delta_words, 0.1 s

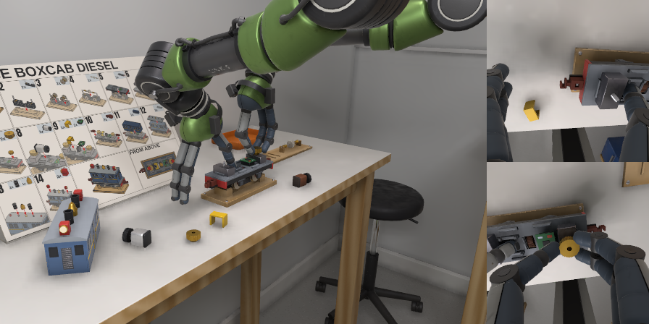R 32 263 904, 3 100 4, 65 -5 75, 14, tips 0 -16 144, 12 15 145, -12 15 146. L -64 295 787, 8 99 11, 63 -14 77, 126, tips 0 75 146, 12 -74 147, -12 -74 147. Base. Camera 351, 1 31 95, 100 -2 0

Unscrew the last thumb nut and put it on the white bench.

R right 2 up 1 near 1 tipnear 1 ccw 36 close 14t500514494i500490496m500490496 L down 6 near 2 tipnear 2 tipleft 1 close 9t500488505i500500500m500501500 B500500500
